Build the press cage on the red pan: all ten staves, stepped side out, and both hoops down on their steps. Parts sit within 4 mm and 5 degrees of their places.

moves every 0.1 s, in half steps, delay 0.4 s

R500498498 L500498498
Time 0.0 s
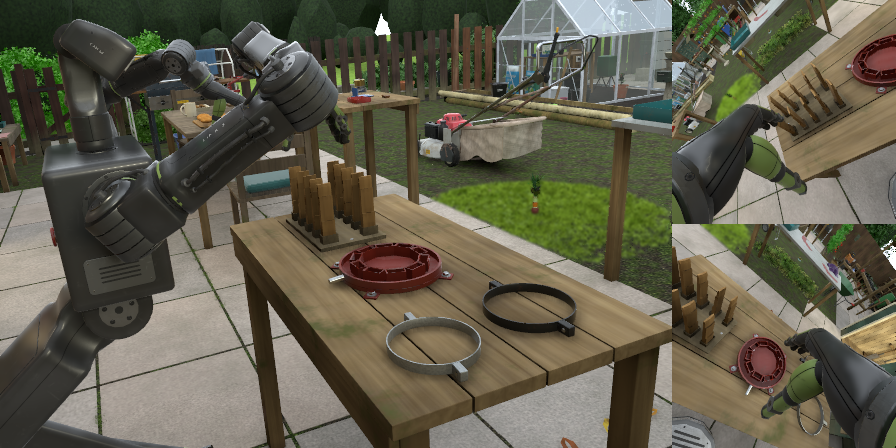C518 R485556545500600500591500541096t515488623i521606624m504606625r487607622l472604602e485523462 L433561611501600500409501459096t515512623i521394624m504394625r487393622l472396602e341534624

hold
Li501500500r500511501l500502501
Li502500500m501500500r500542494l502524507
Li502500500m502500500r502563467l506554496
Lr503549448l507560468
Ll505537455
Ll501510466
Ll500500486
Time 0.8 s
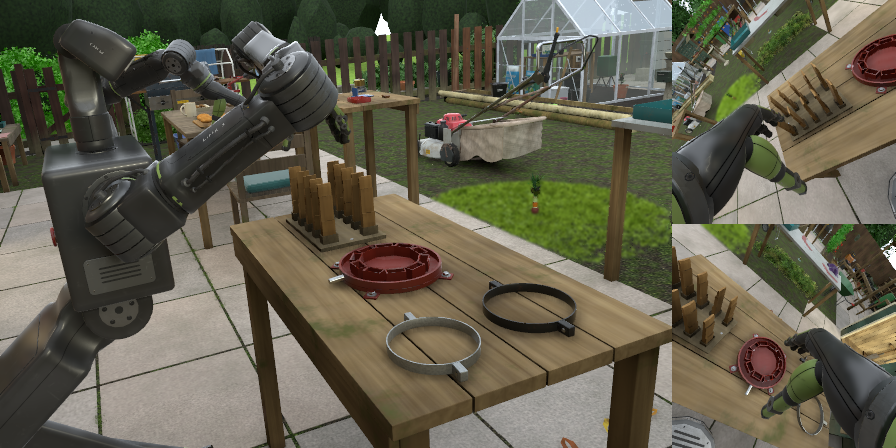C518 R485556545500600500591500541096t515488623i521606624m504606625r487607622l472604602e485523462 L433561611501600500409501459096t515512623i523395624m505394625r488439612l474425609e341534624

Lr500500498l500498495
R500496498 L500494498r500499496l500499497
R500488498e500488500 L500486498e500490500
R500476496e500476500 L500476496r500500498e500478500
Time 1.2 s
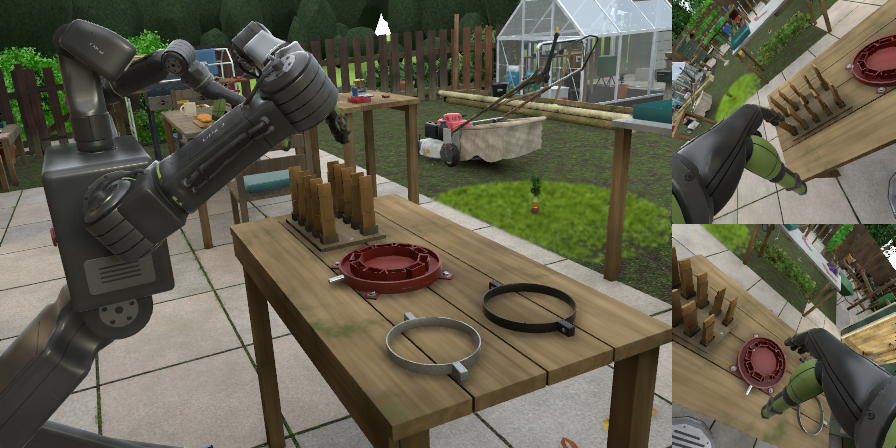C518 R485556545500600500591500541096t515488623i521606624m504606625r487607622l472604602e485523462 L433561611501600500409501459096t515512623i523394624m506394625r490460570l478462563e341534624

R500466496e500466500 L500466496r500500499e500468500
R500458498e500462502 L500458498e500460500
R500448498e498456502 L500448498e500454498
R500450498e498456502 L500448498e500454498
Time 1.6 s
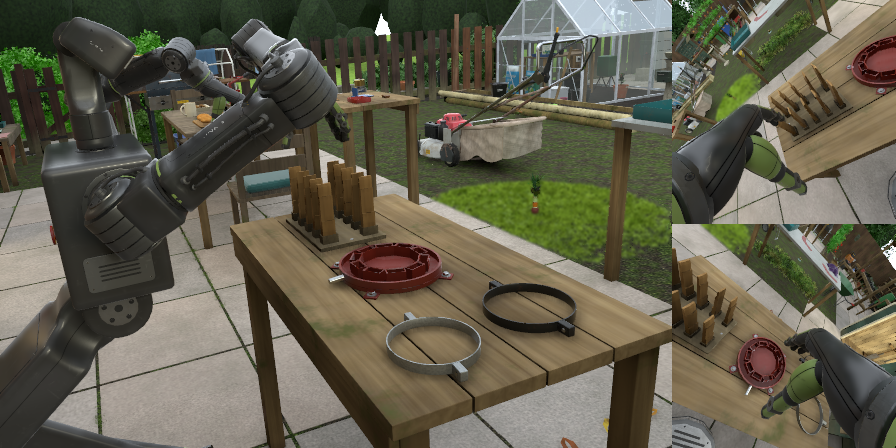C518 R485553545500600500591500541096t515488623i521606624m504606625r487607622l472604602e485520462 L433558611501600500409501459096t515512623i523394624m506394625r490460567l478461560e341532624

R500456498e500458500 L500456498e500460500
R500460498e500460500 L500460498e500462502
R500458496e500460500 L500460498e500462500
R500458496e500460500 L500456498e500460500
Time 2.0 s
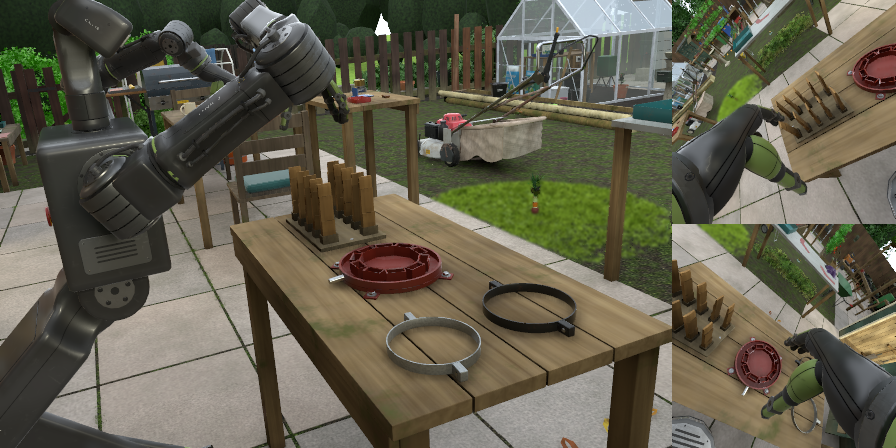C518 R485544545500600500591500541096t515488623i521606624m504606625r487607622l472604602e485513463 L433549611501600500409501459096t515512623i523394624m506394625r490460566l478461560e341524624

R498456496e500458500 L500454496e500458500
R498456498e500458502 L500456496e500460500
R500460498e500460502 L500460498e500462502
R500460498e500460500 L498460498e500462502
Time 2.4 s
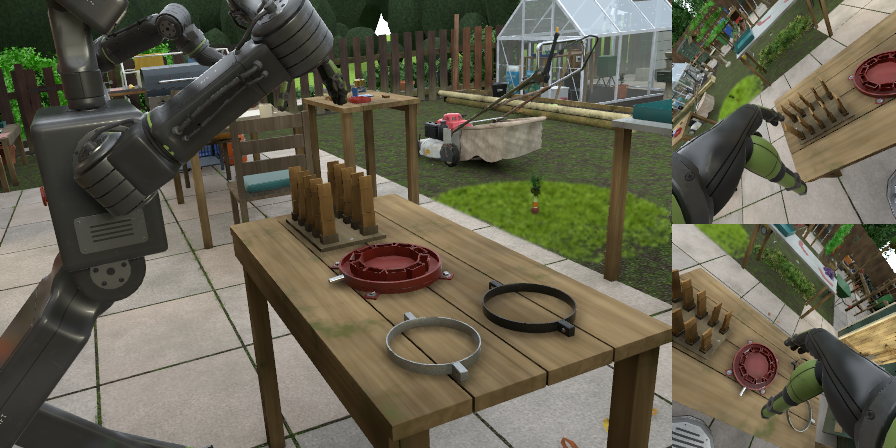C518 R485533545500600500591500541096t515488623i521606624m504606625r487607622l472604602e485502462 L433539611501600500409501459096t515512623i523394624m506394625r490460566l478461560e341513624

R500458496e500458500 L498458498e500462502
R498456496e500458500 L500456496e500460500
R498460496e500460500 L500458496e500460500
R498458496e500460502 L498458496e500460500
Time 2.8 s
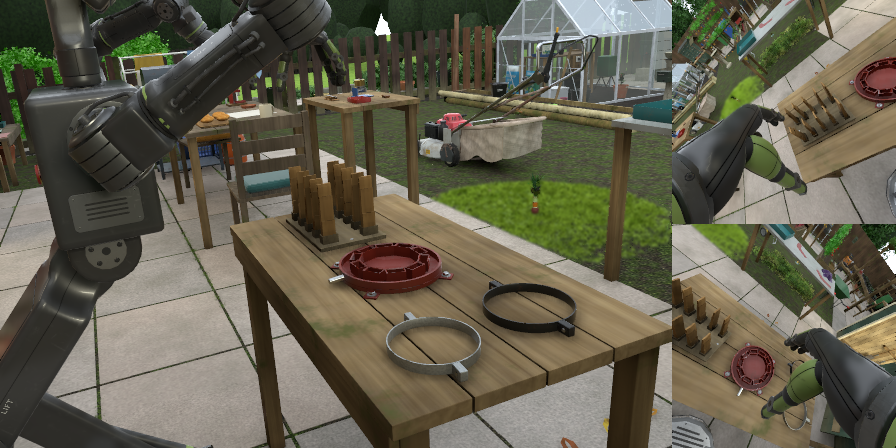C518 R485524545500600500591500541096t515488623i521606624m504606625r487607622l472604602e485492463 L433530611501600500409501459096t515512623i523394624m506394625r490460566l478461560e341504624

R500456498e500458502 L498454496e500460500
R500458498e500460502 L498458498e500462502
R498464496e502462500 L500464498e500466502
R498474496e502466500 L500474496e500472504
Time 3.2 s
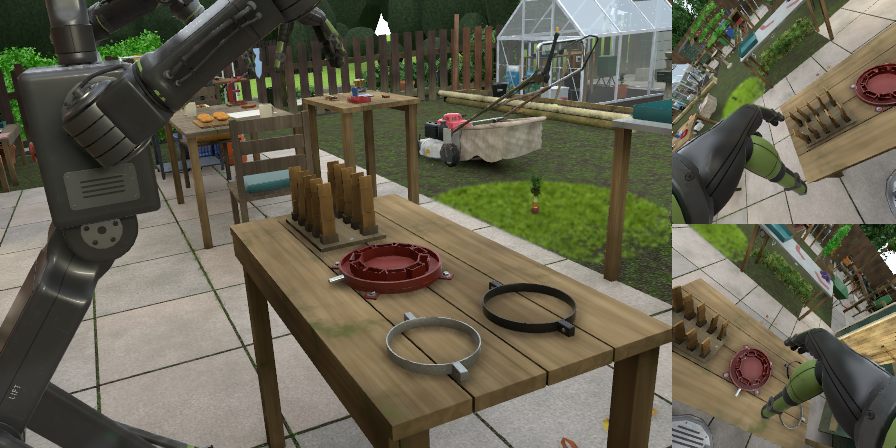C518 R485515545500600500591500541096t515488623i521606624m504606625r487607622l472604602e485483462 L434521611501600500409501459096t515512623i523394624m506394625r490460566l478461560e341494624

R498484496e502480500 L498484496e500484504
L498492496
hold
hold
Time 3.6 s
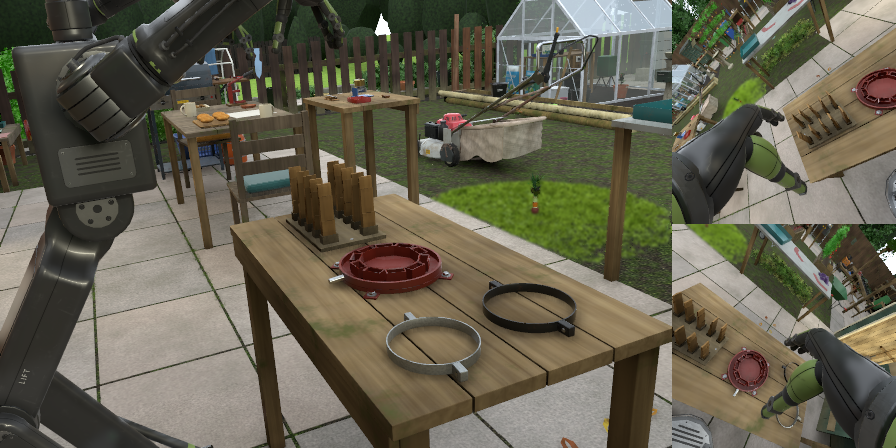C518 R485508545500600500591500541096t515488623i521606624m504606625r487607622l472604602e485475462 L434513611501600500409501459096t515512623i523394624m506394625r490460566l478461560e341487624

hold
hold
B502498500
B508490498
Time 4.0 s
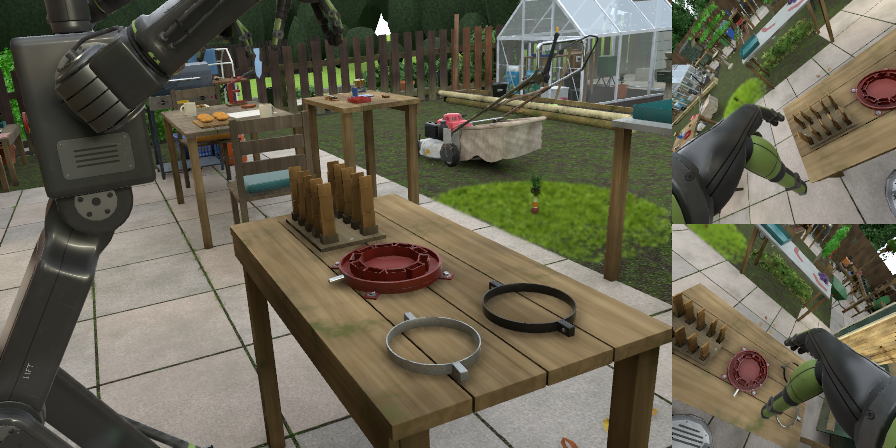C518 R485507545500600500591500541096t515488623i521606624m504606625r487607622l472604602e485474462 L434513611501600500409500459096t515512623i523394624m506394625r490460566l478461560e341486624

B518478496
B527468495
B532461494
B534459493
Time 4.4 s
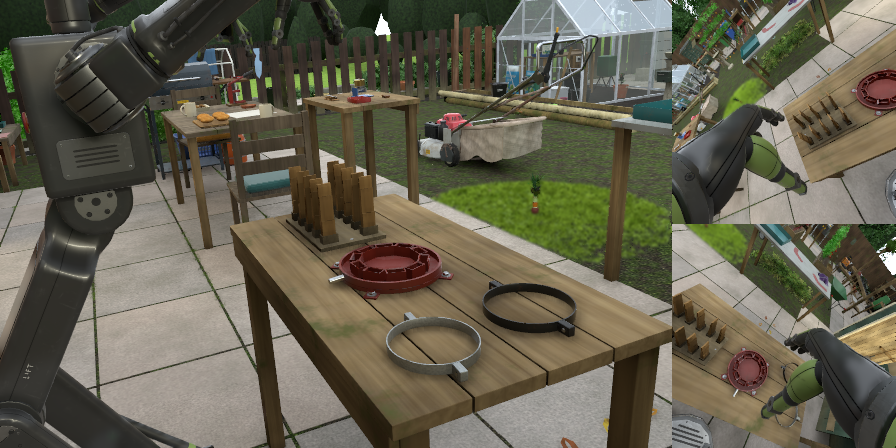C518 R485507544500600500591500541096t515488623i521606624m504606625r487607622l472604602e487474461 L434513611501600500409501459096t515512623i523394624m506394625r490460566l478461560e343486624

B531462494
B524471496
R482494508 B513484498
hold
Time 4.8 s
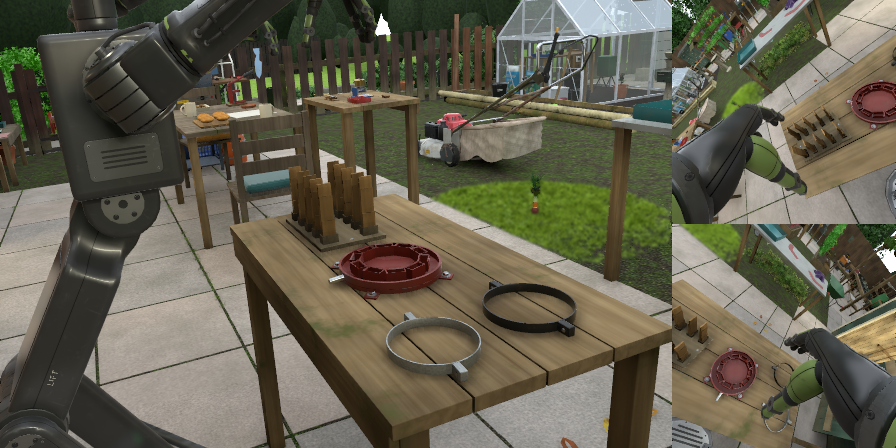C518 R507507532500600501592500539096t515488623i521606624m504606625r487607622l472604602e505475449 L457512599500600500408500461096t515512623i523394624m506394625r490460566l478461560e364484615

hold
hold
hold
hold
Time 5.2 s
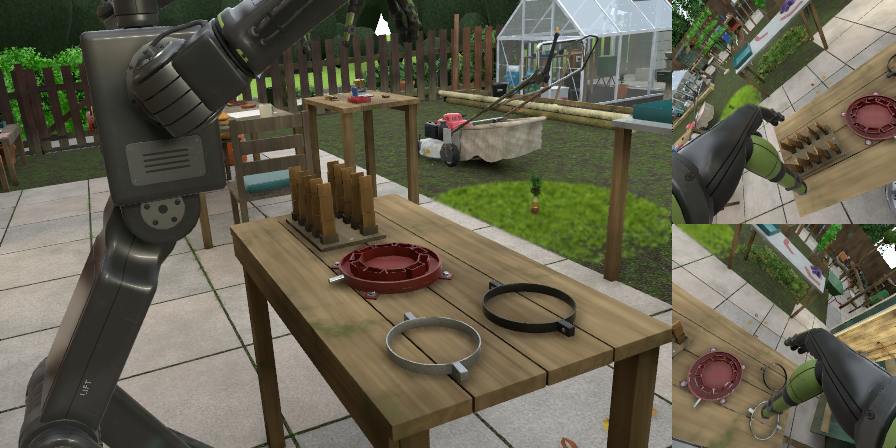C518 R518508526499600501592501538096t515488623i521606624m504606625r487607622l472604602e514474445 L469512593500600500408500462096t515512623i523394624m506394625r490460566l478461560e374487611

hold
hold
hold
hold
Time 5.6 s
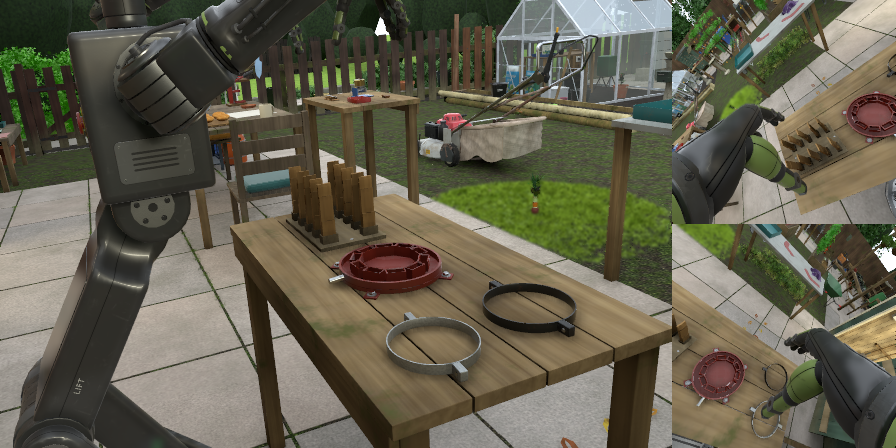C518 R515507527500600500592500538096t515488623i521606624m504606625r487607622l472604602e514474445 L466512595501600500408501462096t515512623i523394624m506394625r490460566l478461560e374485611

hold
hold
L502498500
L500498510498502500500
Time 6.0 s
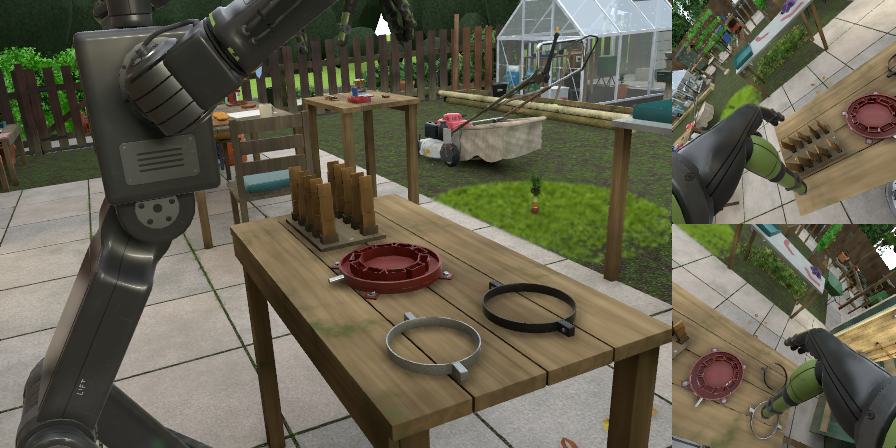C518 R516507527500600500592500538096t515488623i521606624m504606625r487607622l472604602e514474445 L466512595501600500408501462096t515512623i523394624m506394625r490460566l478461560e374486611

L496500522496504500500e494524508
L493504532494506500500e492534510
L491508540492510500500e490544512
L493514548490514500500e494552514
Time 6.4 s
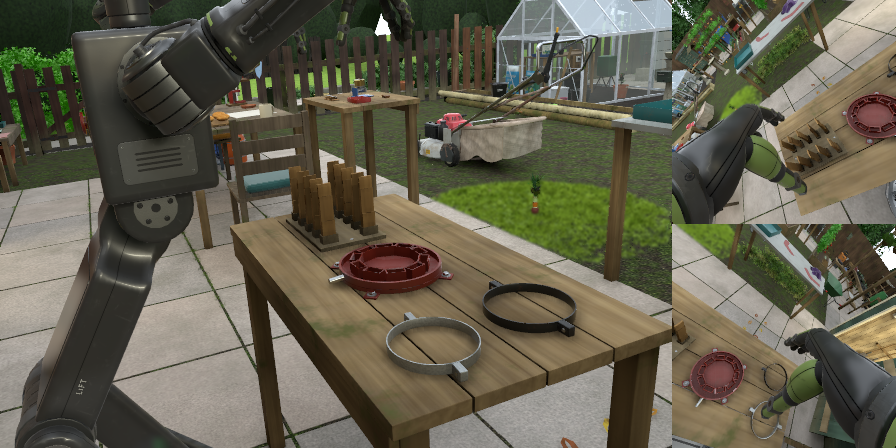C518 R516507527500600500592500538096t515488623i521606624m504606625r487607622l472604602e514474445 L466513596501600499407500462096t515512623i523394624m506394625r490460566l478461560e374487611

R500498496 L497522552488518500500e502556516
L501534552488522498500e508562516
L507544548488526498500e514570518
L515554544488532496500e532574521
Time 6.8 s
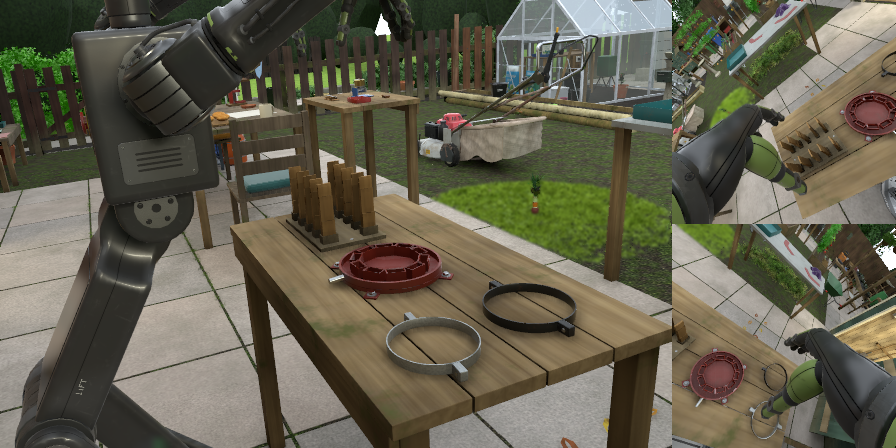C518 R515507527500600500592500538096t515488623i521606624m504606625r487607622l472604602e514474445 L465515606500600493405498469096t515512623i523394624m506394625r490460566l478461560e373497614

Re500500502 L525564536488538496500e540574517
L536572523490544496500e552570517
L548570511494548492500e568562515
L558572497498552492500e574556511
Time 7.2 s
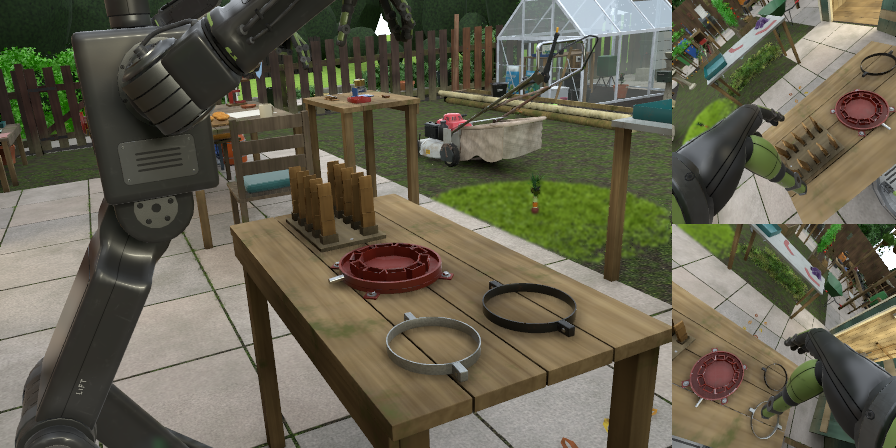C518 R516507527500600500592500538096t515488623i521606624m504606625r487607622l472604602e514474444 L467525617500598483401498489096t515512623i523394624m506394625r490460566l478461560e376512618

L566570485500554490500e582546507
L570564475502556488500e584534503
L570556469506554488500e586524499
L569546465508552488500e586514495
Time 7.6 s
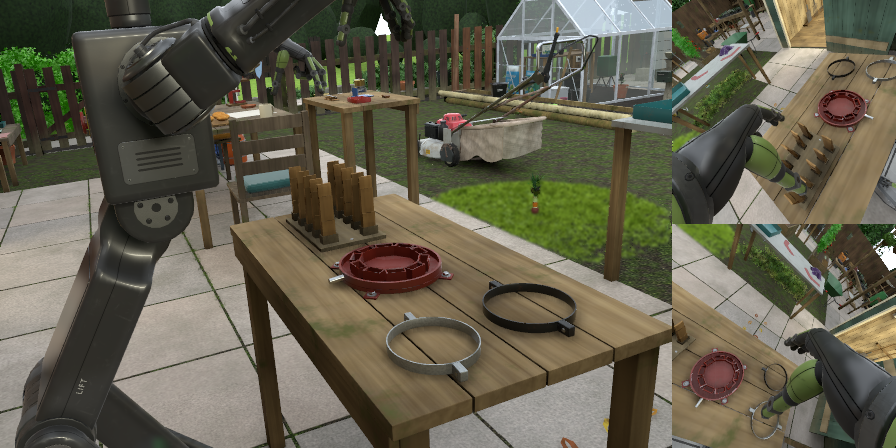C518 R516507527500600500592500538096t515488623i521606624m504606625r487607622l472604602e514474444 L475540621497597477402502520096t515512623i523394624m506394625r490460566l478461560e386523620

L565536461510552488500e586500493
L559528463512548488500e578496489
L553522465512542490500e574492487
L546514469510536492500e564484487
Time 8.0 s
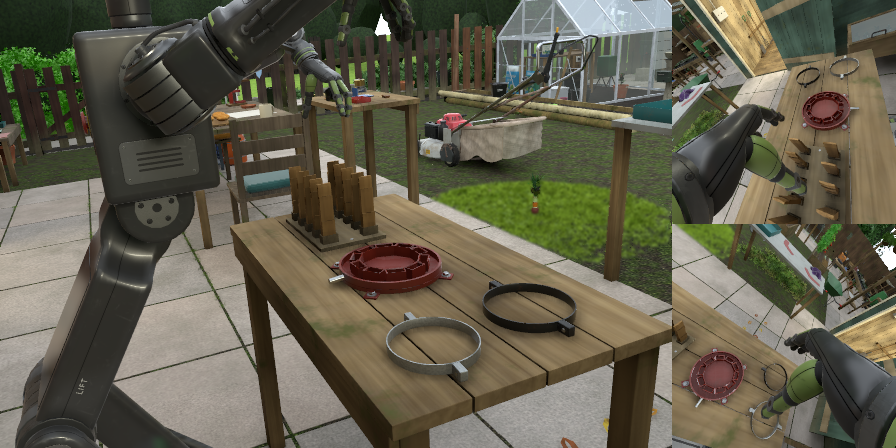C518 R516507527500600500592500538096t515488623i521606624m504606625r487607622l472604602e514474444 L493555615496598481422509562096t515512623i523394624m506394625r490460566l478461560e410532621

L536508475510530492500e552482489
L528504480510524492500e540488489
L520502486508518494500e530494490
L510498490504512498500e522496492
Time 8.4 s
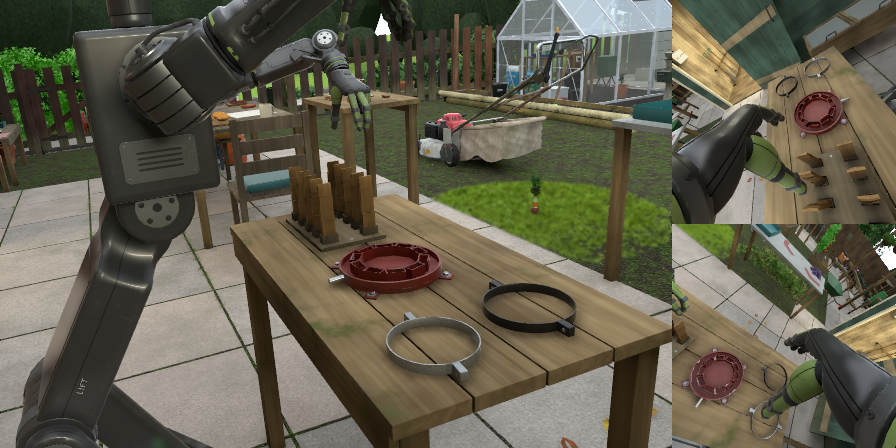C518 R516507527500600500592500538096t515488623i521606624m504606625r487607622l472604602e514474444 L505561608498600490448507585096t515512623i523394624m506394625r490460566l478461560e426530618

L504498494e514494496
L500498496
hold
hold
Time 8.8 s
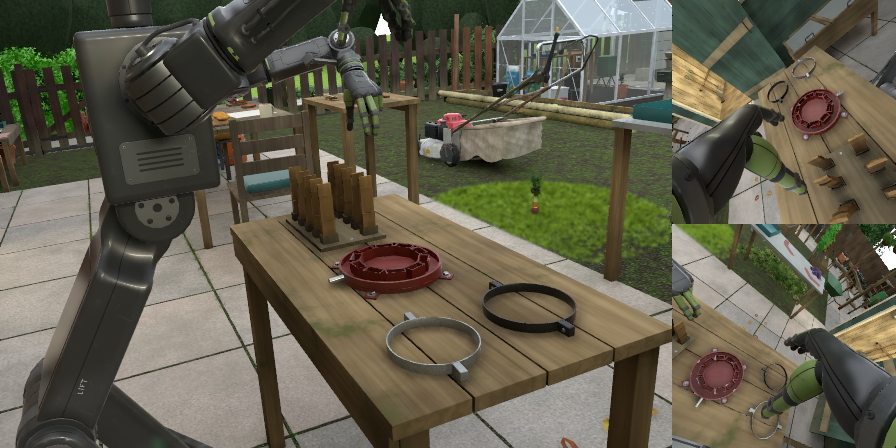C518 R516507527500600500592500538096t515488623i521606624m504606625r487607622l472604602e514474445 L510562605501600496461504592096t515512623i523394624m506394625r490460566l478461560e432528617

hold
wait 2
L498496494
hold
hold
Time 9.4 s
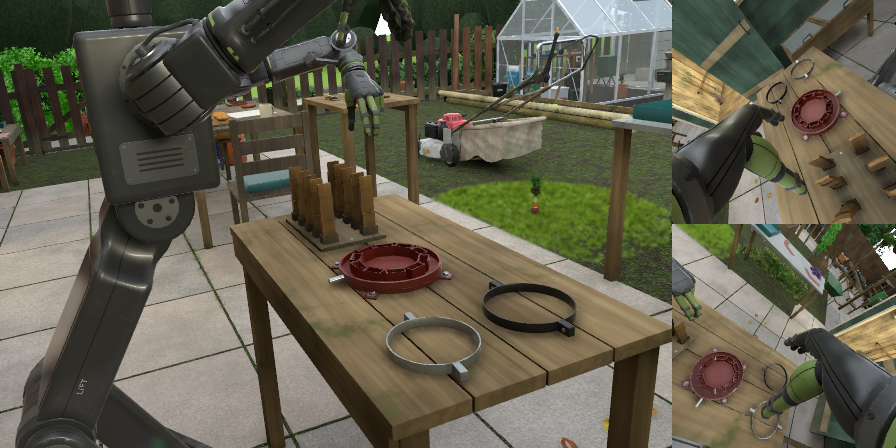C518 R516507527500600500592500538096t515488623i521606624m504606625r487607622l472604602e514474445 L511562605501600496461504592096t515512623i523394624m506394625r490460566l478461560e432527617

R498498494 Lt500499500i500501500m500501500
R502500484 L498500496t500488501i500515501m500512500
R506504470 L498502496
R511510444 L500504496t500486501i501513500m500512500
R517516422 L500504496t500489500i501511500m500512500
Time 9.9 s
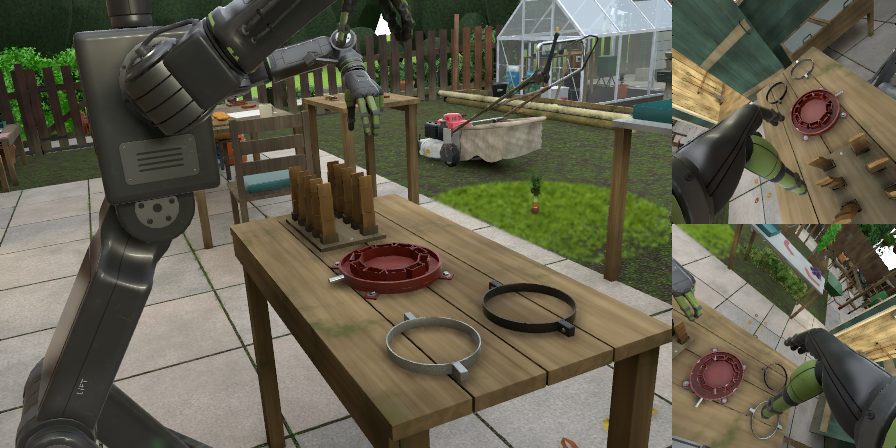C518 R516507527500600500592500538096t515488623i521606624m504606625r487607622l472604602e514474444 L511562605501600496461504592096t515512623i523395624m506394625r490460566l478461560e432527617

R521518408 L500504496t500488500i500512500m500512500
R522520402 L498504496500500498500t500488500i500512500m500512500
R520520402 L498510498t500488500i500512500m500512500
R520520404 L498516498t500490500i500512500m500512500
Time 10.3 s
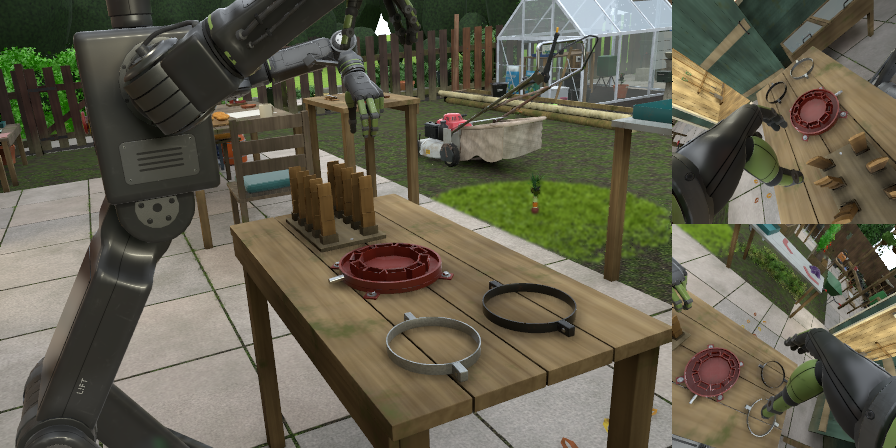C518 R518510516500600501592500538096t515488623i521606624m504606625r487607622l472604602e515478433 L511564605501600496461504592069t515495625i524413625m506410625r490460566l478461560e432528617

R522520404 L498518498t500491500i500505500m500512500
R522520404e465542407 L498518498t500491500i500505500m500505500
R522520404 L500518498t500497500m500504500
R520520402 L498518498t500496500
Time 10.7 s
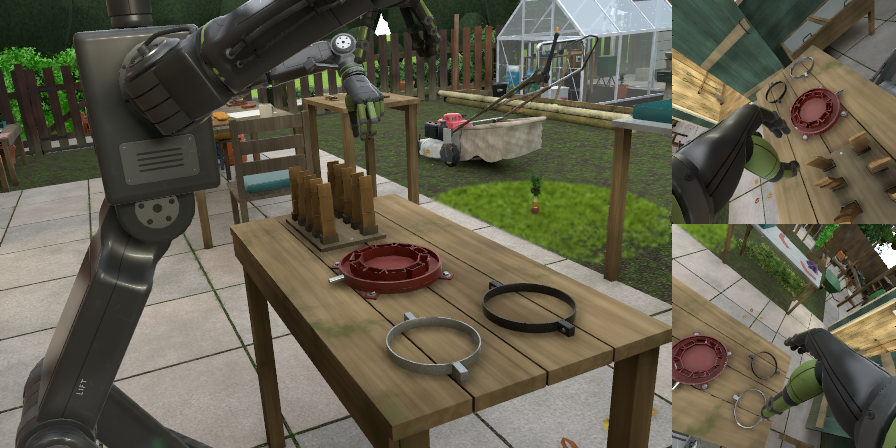C518 R524515495500600501592500538096t515488623i521606624m504606625r487607622l472604602e513486412 L511566605502600496461505592038t515481625i524429626m506426625r490460566l478461560e432529617

R520520402 L498518498t500493498i499504499m500506498r500500499l501500499
R522518406 L498518498t500499500i500501500m500501500r500501500l501500500
R521518412 L498518498t500501500i500499500
R519518418 L498518500t500502501
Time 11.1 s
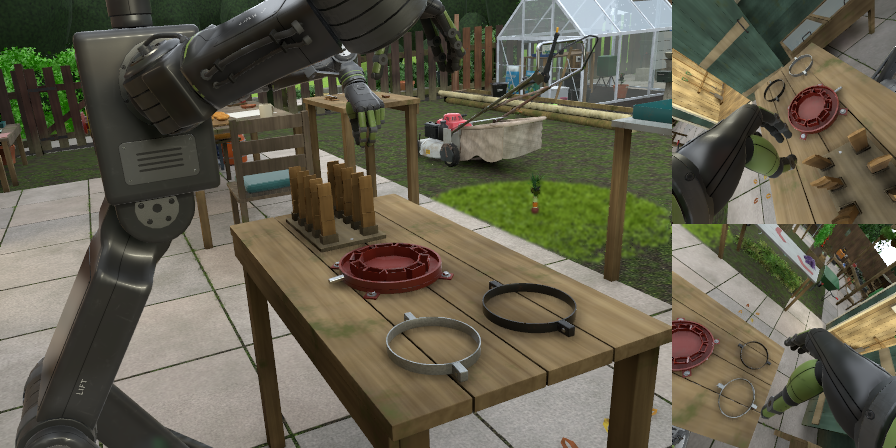C518 R528519476500600501592500538096t515488623i521606624m504606625r487607622l472604602e507494396 L511570605502600496461505592026t515474625i524434626m506433626r490460566l478461560e431530616

R513512440 L498518500
R507506464 L498518500r500499500
R502502486 L498514502
L498508502
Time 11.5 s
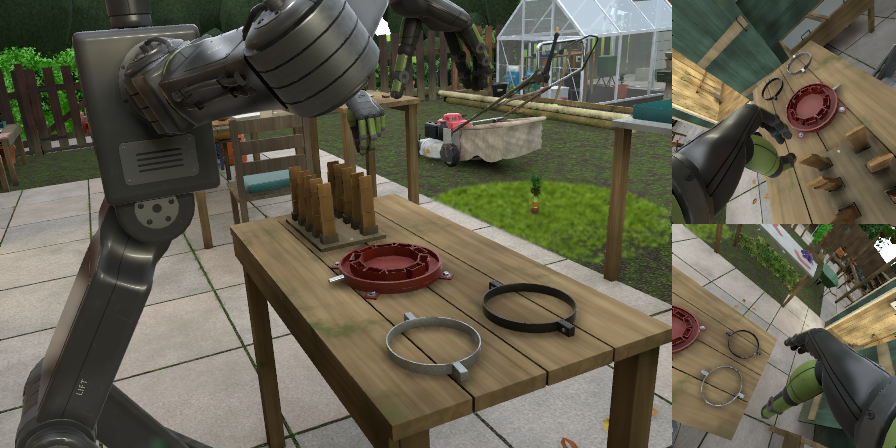C518 R533524456500600501592500538096t515488623i521606624m504606625r487607622l472604602e494505380 L511575604502600496461505592023t515472624i524435625m506435625r490460566l479461560e431532616

L498506500
L498506500
L498504500
L498504500
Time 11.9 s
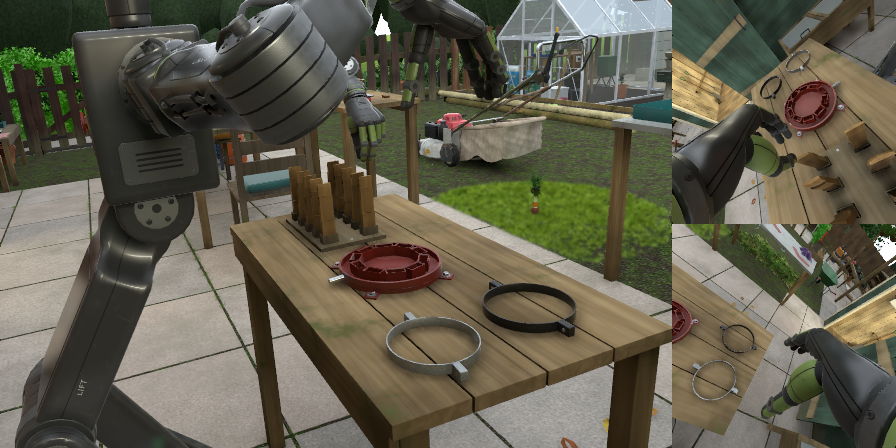C518 R535526449500600500592500538096t515488623i521606624m504606625r487607622l472604602e487510375 L511579604502600496461505592023t515472625i524434625m506434625r490460566l479461560e431534616

hold
hold
hold
R498498498
